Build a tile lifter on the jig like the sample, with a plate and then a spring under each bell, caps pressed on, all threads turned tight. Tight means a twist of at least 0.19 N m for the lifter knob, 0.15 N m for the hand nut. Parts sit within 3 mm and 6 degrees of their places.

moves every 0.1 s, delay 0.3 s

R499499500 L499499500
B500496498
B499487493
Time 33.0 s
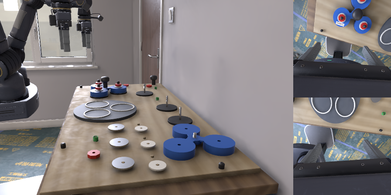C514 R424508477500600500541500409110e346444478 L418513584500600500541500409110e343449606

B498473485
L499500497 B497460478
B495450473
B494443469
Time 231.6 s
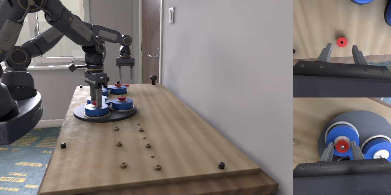C514 R450562482500600500443500582037e420464421 L467564619500600500400500495053e397483591

R500500499500523499500
R499500499500544499500
R500500499500554500500
R500500499500556499500
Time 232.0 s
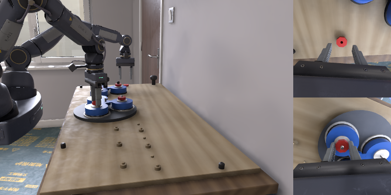C514 R450562482500600500449500586033e420464422 L467564619500600500400500495053e397483591

R500500499500556499500
R500500499500557500500
R500500499500557499500
R499500499500556499500
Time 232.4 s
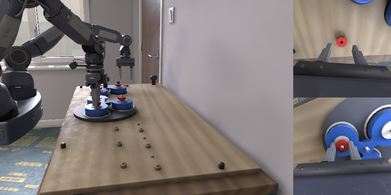C514 R450562482500600500524500597033e416460426 L467564619500600500400500495053e397483591

R499500499500556500500
R499500499500556500500
R499500498500557500500
R499500498499556500500
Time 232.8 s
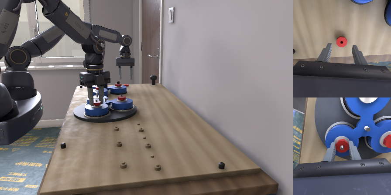C514 R450562482500600500589500546033e413456431 L467564619500600500400500495053e397483591

R499500498499555500500
R499500498500556500500
R499500499500557500500
R499500499499556500500
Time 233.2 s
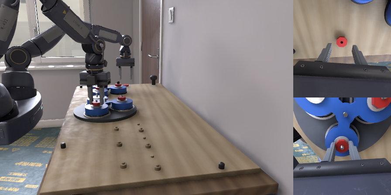C514 R450562482500600500594500466033e410454436 L467564619500600500400500495053e397483591

R499500499500556500500
R498500499500556500500
R498500499500556500500
R498500499500557500500
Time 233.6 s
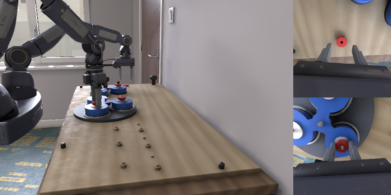C514 R450562482500600500527500404033e407451442 L467564619500600500400500495053e397483591

R498500499500556500500
R498500499500556500500
R499500499500556500500
R499500499500555500500
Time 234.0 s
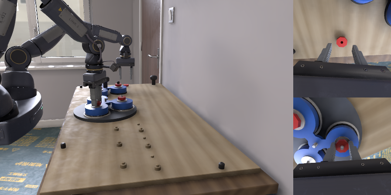C514 R450562482500600500446500416033e403450449 L467564619500600500400500495053e397483591

R499500499500556500500
R499500499500556500500
R499500499500556500500e493501518
R499500499500556500500
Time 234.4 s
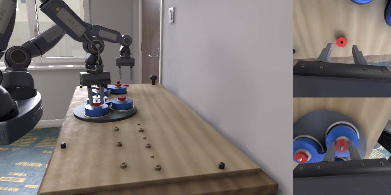C514 R450563482500600500404500473033e399449457 L467564619500600500400500495053e397483591

R499500499500555500500
R499500499500552500500
R499500499500533500500
hold
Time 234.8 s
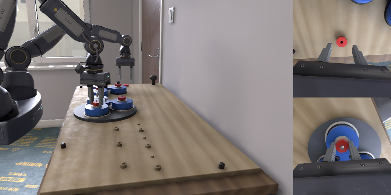C514 R450563482500600500416500554033e396450465 L467564619500600500400500495053e397483591

R500500499500502500500
hold
R500500499500500500511
hold
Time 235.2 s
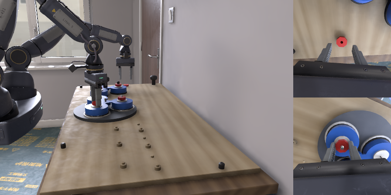C514 R450563482500600500443500582033e394450468 L467564619500600500400500495053e397483591

hold
hold
R498499499500496500500
R498499499500478500500
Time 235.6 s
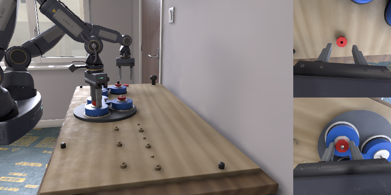C514 R450563482500600500443500582044e394450469 L467564619500600500400500495053e397483591

R499499499500459500500
R500500499501449500500
R500499499501448500500
R499499499500447500500
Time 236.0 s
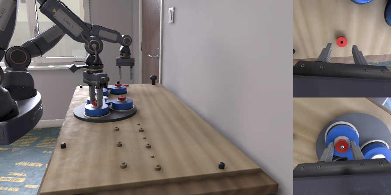C514 R450563482500600499420500560044e396450465 L467564619500600500400500495053e397483591

R499499499500447500500
R499500499500448500500
R499500499500452500500
R499499499500469500500
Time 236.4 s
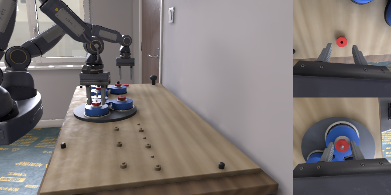C514 R450563482500600500401500486044e400449457 L467564619500600500400500495053e397483591

R499499499501489500500
hold
R499500499500500500460
R500500499500500500460
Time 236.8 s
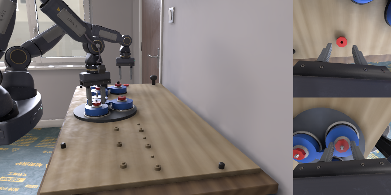C514 R450563482500600500418500443044e402449452 L467564619500600500400500495053e397483591

R500499499500501500460
R499499499
R499499499500500500467
hold
R499499499500503500500
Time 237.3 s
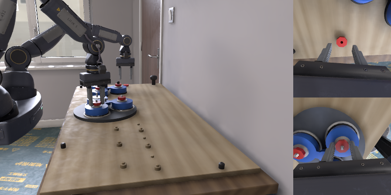C514 R450563482500600500418500443033e402450452 L467564619500600500400500495053e397483591

R499499499500520500500
R499499499500538500500
R499499499500547500500
R499499499500545500500
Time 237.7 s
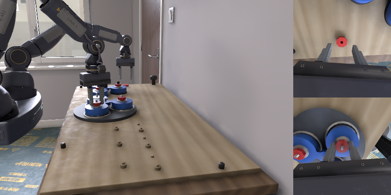C514 R450563482500600500408500460033e401449453 L467564619500600500400500495053e397483591

R499499499500529500500
R499499499500513500500
hold
hold
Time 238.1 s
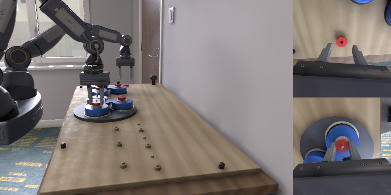C514 R450563482500600500400500508033e398449459 L467564619500600500400500495053e397483591

L499506499
L500513499500502500500
L500517499
L500517499
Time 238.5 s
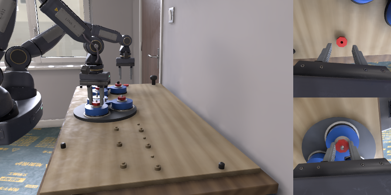C514 R450563482500600500400500509033e398449459 L467565619500600500400500495053e397483591

L499515499501501500500
L499512499501501499460
L499506499500500499460
L499503499500500500460
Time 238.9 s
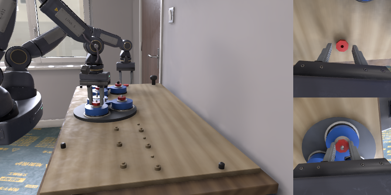C514 R450563482500600500400500509033e398449459 L467573619500600500400500498053e399487592

L499501499500500500460
L499499499500500500467
hold
hold
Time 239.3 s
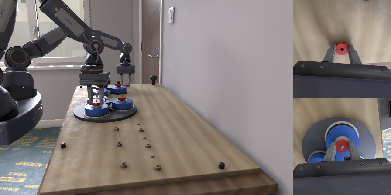C514 R450563482500600500400500509033e398449459 L467575619500600500400500498033e399487593

hold
hold
R499499499500502500511
hold
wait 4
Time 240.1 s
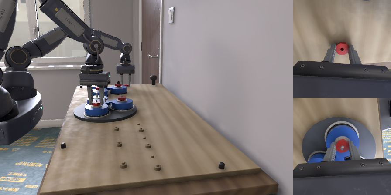C514 R450563482500600500401500510033e398449459 L467575619500600500400500497033e399487593

R500494499 L499494497500499500500
R499484497 L499485495500498500500
R497476488500497500491 L497476486500495500500
R495474474500494500500 L494472473500490500500
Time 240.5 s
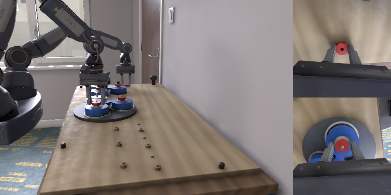C514 R450561482500600500401500511044e398449459 L467574619500600500400500496033e399487592

R492482461500491500500 L492472463501486500500
R491494451500490500500 L491473457500484500500
R490503446500488500500 L491476454500483500500
R490505446500488500500 L491479455500482500500
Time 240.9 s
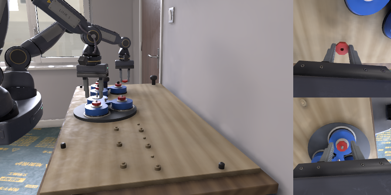C514 R448552473500600500400500503044e392445448 L465564609500600500401500484033e395477588

R490505446499488500500 L490482455500482500500
R490505447499488500500 L490487456499483500500
R489506445500488500500 L491490455499482501500
R490506446500488500500 L491492455500482501500
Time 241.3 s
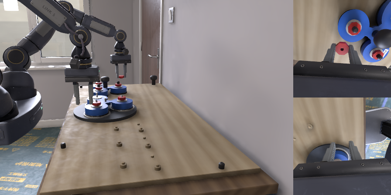C514 R444554449500600500401500486035e388444433 L462555590500600501409501458033e390465579

R491506449499489500500 L491493455500483500500
R491508451499489500500 L490493456500483500500
R492512460500491500500 L490492456500482500500
R495517476500495500500 L491492456500482500500
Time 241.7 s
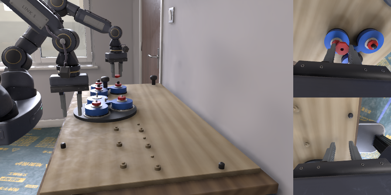C514 R440557426500600500405500469035e384444423 L458551570500600500423500436033e387459571

R497516489499497500500 L491493455499482500500
L491493456499482500500
R499501500 L490493456500482500500
R499499500 L490493456500482500500
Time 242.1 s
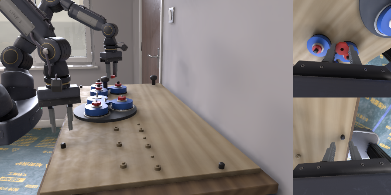C514 R438564414500600500409500459035e388446422 L454548549500600500446500416033e385454563

L490493456499482500500
L490493456499482500500
L491495457500483500500
L491498459500484500500
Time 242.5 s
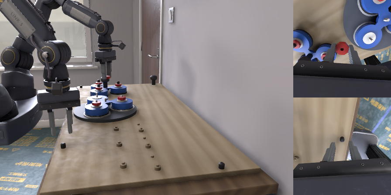C514 R438564414500600500409500459035e388446422 L450545529500600500470500405033e385451554

L493505467500487500500
L495513480499492500500
L497515492499496500500
hold
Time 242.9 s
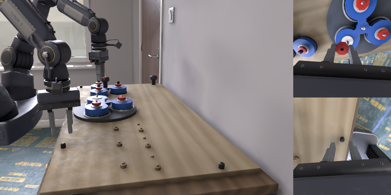C514 R438564414500600500409500459035e388446422 L447546513500600501491501400033e385451546

L499501500
hold
hold
hold
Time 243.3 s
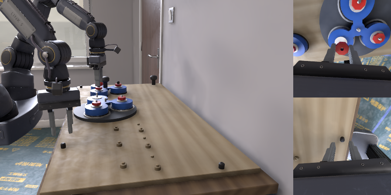C514 R438564414500600500409500459035e388446422 L447549512500600500493500400033e387451544

hold
R499499502 L498500502
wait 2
L499499501
hold
L499500501
L497503501
L494506501
